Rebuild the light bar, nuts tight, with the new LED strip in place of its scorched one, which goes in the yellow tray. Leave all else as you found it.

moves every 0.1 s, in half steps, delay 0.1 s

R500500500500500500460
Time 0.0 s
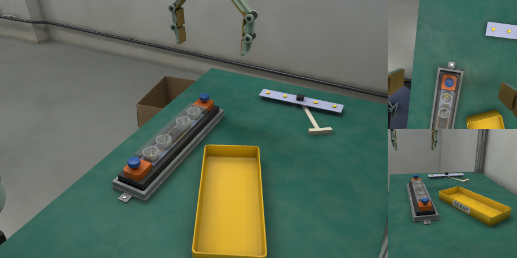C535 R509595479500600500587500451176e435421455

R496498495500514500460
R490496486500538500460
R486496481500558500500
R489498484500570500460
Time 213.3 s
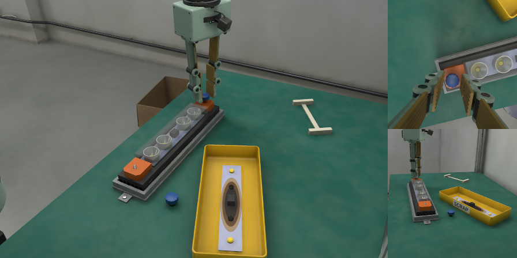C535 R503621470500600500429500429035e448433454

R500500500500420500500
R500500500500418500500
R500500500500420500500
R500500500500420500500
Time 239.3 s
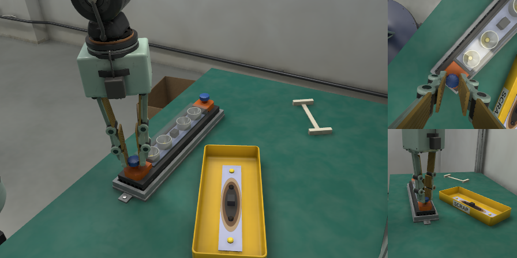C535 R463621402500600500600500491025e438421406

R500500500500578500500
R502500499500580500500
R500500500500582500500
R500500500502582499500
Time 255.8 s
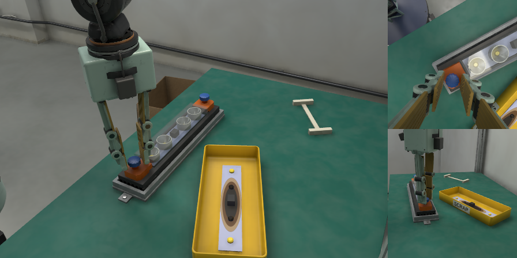C535 R463621402500600500592500539035e438421406

hold
hold
hold
R500500500500502500500
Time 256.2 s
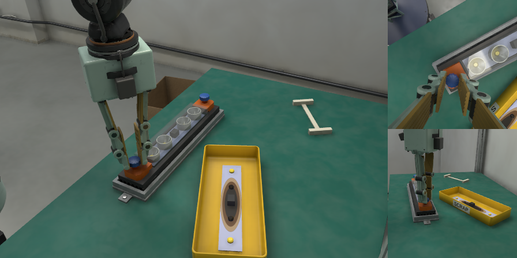C535 R463621402500600500592500539025e438421406

R500500500500526500494
R500500500500560500500
R500500500500578500500
R500500500500580500500
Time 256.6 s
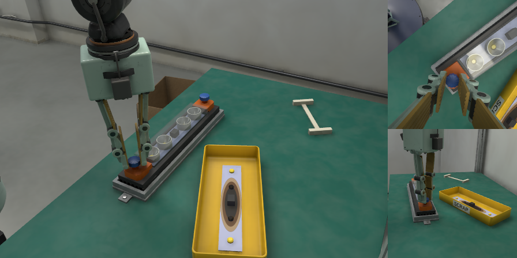C535 R463621402500600500600500510025e439421406

R500500500500580500500
R500500500500580500500
R500500500500580500500
R500500500500582500500
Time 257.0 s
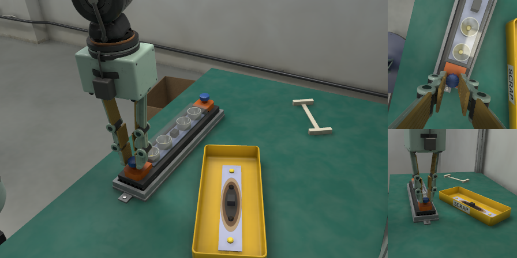C535 R463621402500600500587500451025e439421406

R498500501500580500500
R498500501500580500500
R498500501500580500500
R500500500500580500500
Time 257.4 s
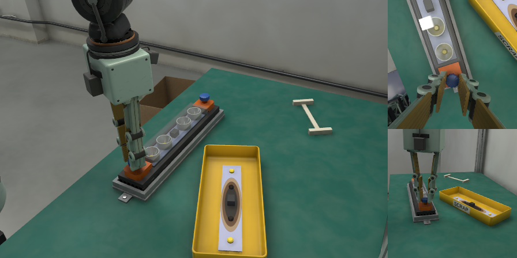C535 R463621402500600500542500409025e439421406

R500500500500580500500
R500500500500580500500
R500500500500580500500
R500500500500582500500
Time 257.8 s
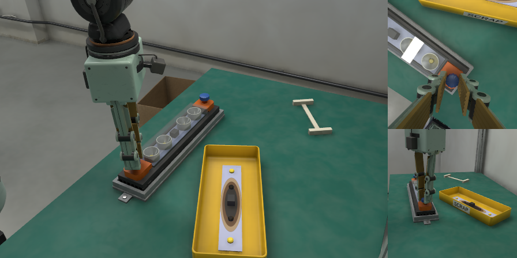C535 R463621402500600500489500401025e439421406

R500500500500582500500
R500500500500580500500
R500500500500580500500
R500500500500580500500
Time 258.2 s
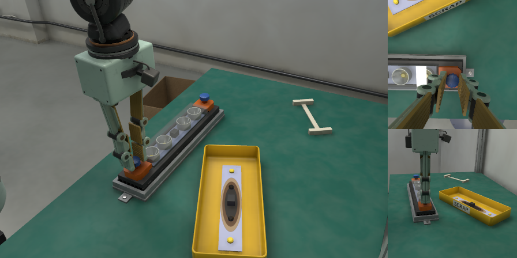C535 R463621402500600500428500431025e439421406

R500500500500580500500
R500500500500580500500
R500500500500580500500
R500500500500580500500
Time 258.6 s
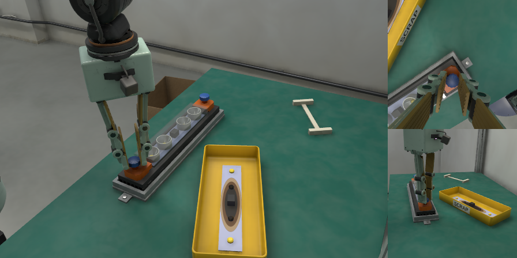C535 R463621402500600500401500485025e438421406

R501500502500580500500
R501500502500580500500
R500500500500578500500
R500500500500578500500
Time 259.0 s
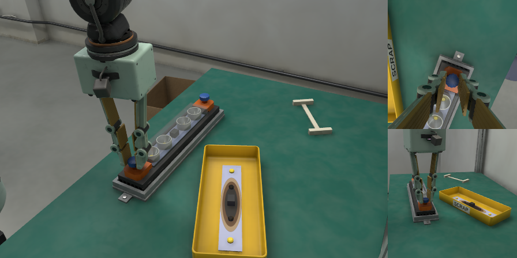C535 R463621402500600500411500545025e438421406

R500500500500578500500
R500500500500578500500
R500500500500576500500
R500500500500576500500
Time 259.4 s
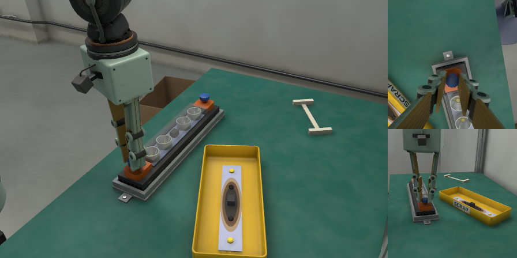C535 R463621402500600500451500587025e439421406

R500500500500570500500
R500500500500542500500
hold
R500500500500502500500
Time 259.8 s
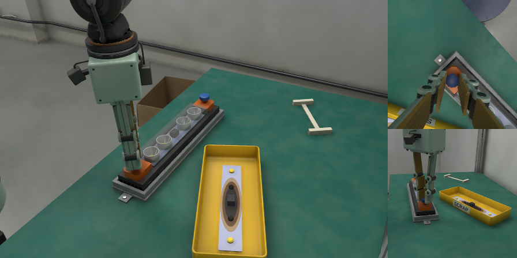C535 R463621402500600500489500599025e439421406

hold
hold
R500500500500500500510
hold
hold
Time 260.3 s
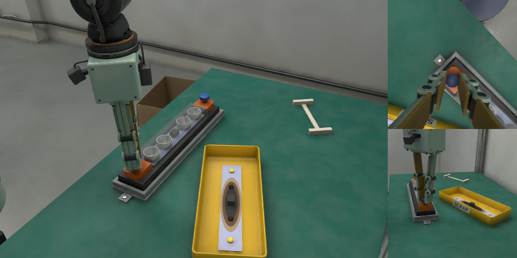C535 R463621402500600500490500599027e439421406

hold
R500500500500492500500
R500500500500462500500
R500500500500436500500
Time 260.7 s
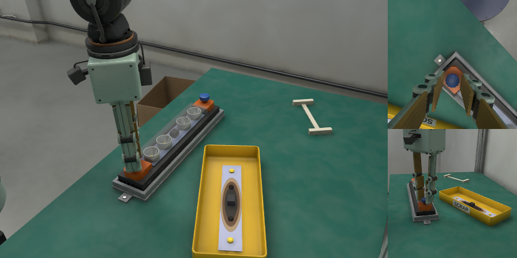C535 R463621402500600500484500599035e439421406

R500500500500424500500
R500500500500422500500
R500500500500422500500
R502500499500422500500
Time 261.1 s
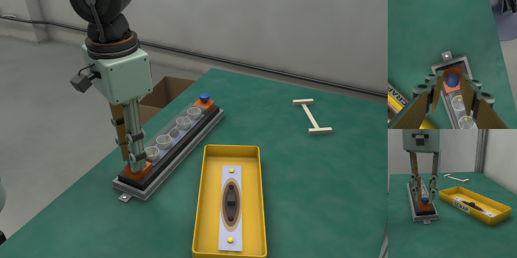C535 R463621402500600500438500579035e439421406

R502500499500422500500
R500500500500422500500
R498500501500422500500
R500500500500422500500
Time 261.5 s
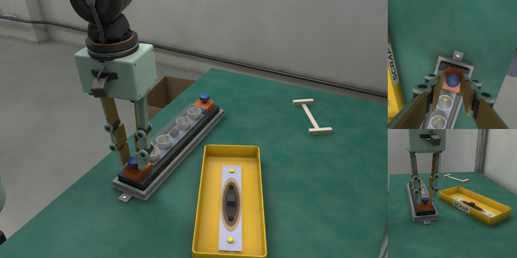C535 R463621402500600500403500523035e439421406

R500500500500420500500
R500500500500420500500
R500500500500420500500
R500500500500420500500
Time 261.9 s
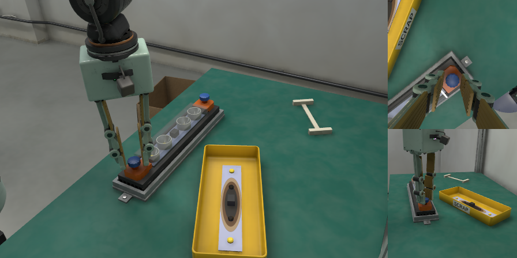C535 R463621402500600500407500463035e439421406

R500500500500420500500
R500500500500420500500
R500500500500420500500
R500500500500418500500
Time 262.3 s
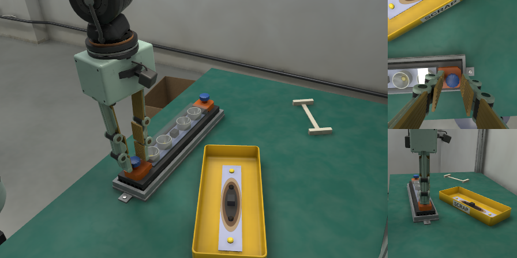C535 R463621402500600500446500416035e439421406

R500500500500418500500
R500500500500420500500
R500500500500420500500
R500500500498420501500
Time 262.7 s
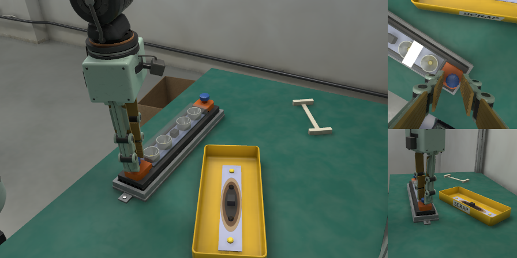C535 R463621402500600501505501400035e439421406

R500500500498420501500
R500500500500420500500
R499500498500420500500
R500500500500420500500
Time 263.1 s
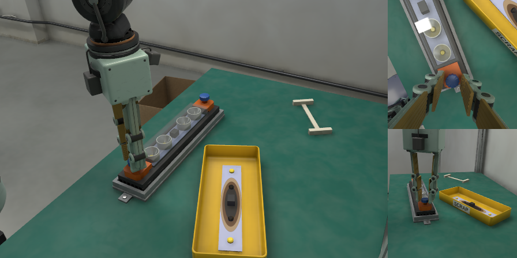C535 R463621402500600500562500422035e439421406

R499500502500420500500
R500500500500420500500
R500500500500420500500
R500500500500420500500
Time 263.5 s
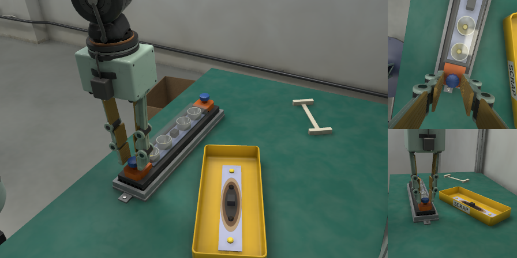C535 R463621402500600500596500472035e439421406

R500500500500420500500
R500500500500420500500
R500500500500436500500
R500500500500468500500
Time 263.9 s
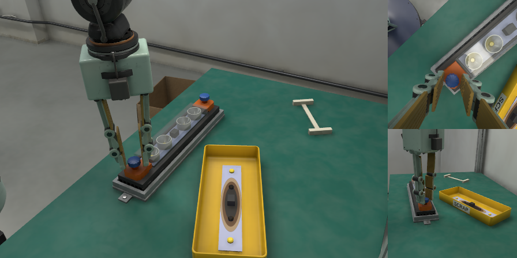C535 R463621402500600500597500525035e439421406

R500500500500492500500
hold
R500500500500500500486
hold
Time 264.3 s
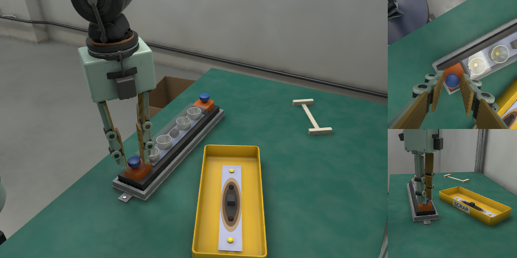C535 R463621402500600500592500539035e439421406

hold
hold
hold
hold
R500500500500516500494
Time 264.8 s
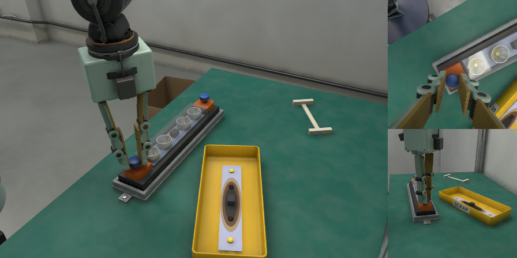C535 R463622402500600500592500539026e439421406

R500500500500548500500
R500500500500572500500
R500500500500580500500
R500500500500582500500
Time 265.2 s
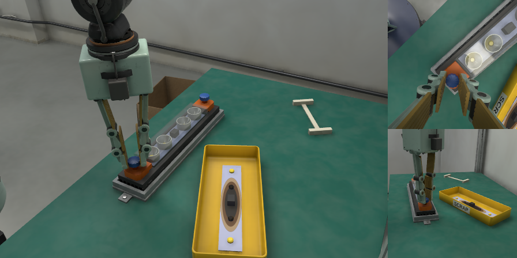C535 R463622402500600500600500501026e439421406

R500500500500582500500
R500500500500580500500
R500500500500580500500
R500500500500580500500
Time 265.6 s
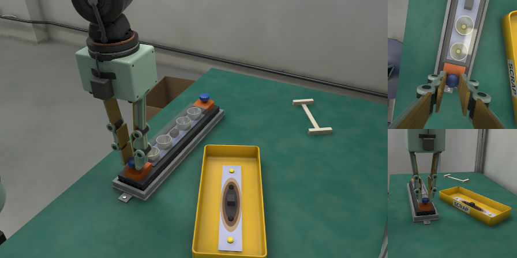C535 R463622402500600500582500442026e439421406

R500500500500580500500
R500500500500580500500
R500500500500580500500
R500500500500580500500
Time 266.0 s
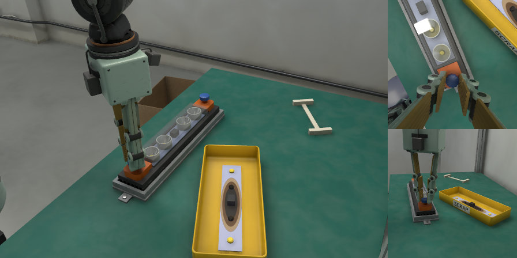C535 R463622402500600500533500406026e439421406

R500500500500580500500
R500500500500582500500
R500500500500582500500
R500500500500580500500
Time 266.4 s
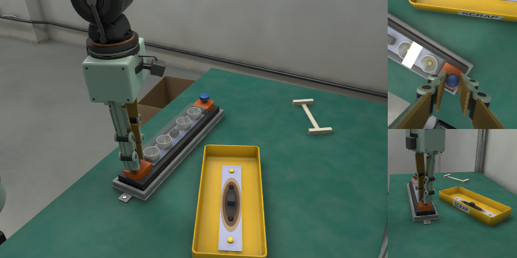C535 R463622402500600500472500404026e439422406

R500500500500580500500
R500500500500580500500
R500500500500580500500
R500500500500580500500
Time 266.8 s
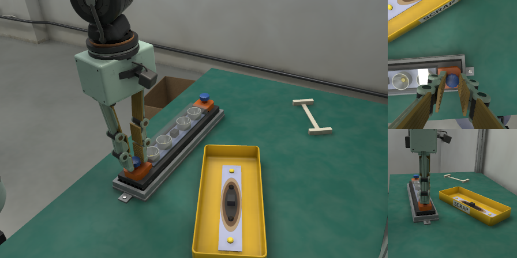C535 R463622402500600500422500438026e439422406

R500500500500580500500
R500500500500580500500
R500500500500580500500
R500500500500580500500
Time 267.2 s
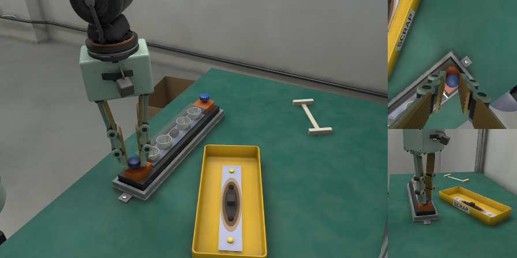C535 R463622402500600500400500494026e439421406

R500500500500580500500
R500500500500580500500
R500500500500578500500
R500500500500576500500
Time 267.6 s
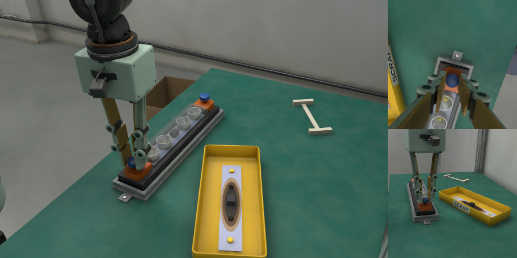C535 R463622402500600500415500553026e439421406

R500500500500576500500
R500500500500578500500
R500500500500578500500
R500500500500576500500
